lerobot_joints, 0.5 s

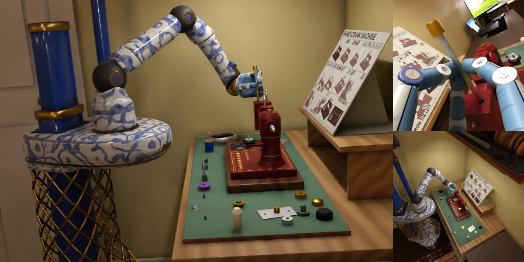R joints -58 54 -6 96 -76 101 -60, 499 194 262, 59 -79 13, -32 -39 -86, 2, tips 0 -8 145, 12 6 147, -6 2 146. Torso joints 519. Base. Camera 952 -1275 482, -41 88 -23, 91 41 -7
{"j1.pos": -58.2, "j2.pos": 53.8, "j3.pos": -6.2, "j4.pos": 95.9, "j5.pos": -76.2, "j6.pos": 101.2, "j7.pos": -60.5, "grip.pos": 2, "thumb_x.pos": 0.0, "thumb_y.pos": -8.3, "thumb_z.pos": 144.7, "index_x.pos": 11.5, "index_y.pos": 5.7, "index_z.pos": 147.0, "middle_x.pos": -6.1, "middle_y.pos": 1.6, "middle_z.pos": 145.8, "t1.pos": 519.0, "forward.pos": 0.0, "left.pos": 0.0, "turn_left.pos": 0.0}

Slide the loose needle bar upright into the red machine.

{"j1.pos": -58.2, "j2.pos": 53.4, "j3.pos": -5.6, "j4.pos": 96.1, "j5.pos": -75.7, "j6.pos": 100.8, "j7.pos": -61.5, "grip.pos": 0, "thumb_x.pos": 0.0, "thumb_y.pos": 0.5, "thumb_z.pos": 139.7, "index_x.pos": -12.2, "index_y.pos": -2.8, "index_z.pos": 132.9, "middle_x.pos": 4.9, "middle_y.pos": 0.6, "middle_z.pos": 140.5, "t1.pos": 519.0, "forward.pos": 0.0, "left.pos": 0.0, "turn_left.pos": 0.0}
